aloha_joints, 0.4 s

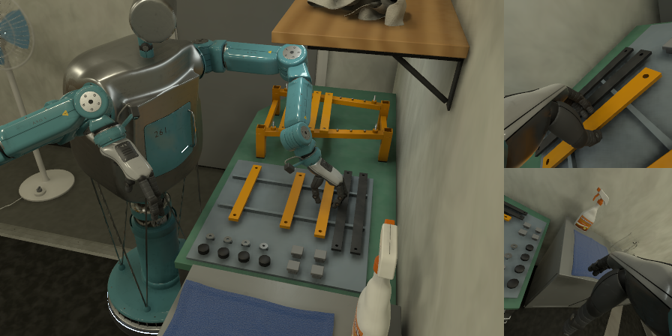R joints 151 85 -110 139 81 -90 63, 401 -340 263, 0 0 -100, 98 -21 0, 96, tips 15 -12 123, 21 106 124, 4 106 125. L joints 105 23 -117 89 54 -65 100, 618 142 34, 0 0 -100, -94 -33 0, 33, tips 15 -23 124, 24 -71 125, 7 -70 125. Torso joints 239. Base. Camera 1017 -815 852, -47 68 -57, 82 57 -1
[1.835, 0.405, -2.046, 1.545, 0.946, -1.141, 1.753, 0.34, 0.015, -0.023, 0.124, 0.024, -0.071, 0.125, 0.007, -0.070, 0.125, 2.627, 1.491, -1.926, 2.424, 1.416, -1.576, 1.106, 1.00, 0.015, -0.012, 0.123, 0.021, 0.106, 0.124, 0.004, 0.106, 0.125, 0.239, 0.000, 0.000, 0.000]

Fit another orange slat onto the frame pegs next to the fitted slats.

[1.833, 0.405, -2.046, 1.543, 0.946, -1.140, 1.752, 0.10, 0.017, -0.045, 0.119, 0.022, -0.057, 0.123, 0.006, -0.057, 0.122, 2.627, 1.491, -1.926, 2.424, 1.416, -1.575, 1.106, 1.00, 0.015, -0.012, 0.123, 0.021, 0.106, 0.124, 0.004, 0.106, 0.125, 0.239, 0.000, 0.000, 0.000]
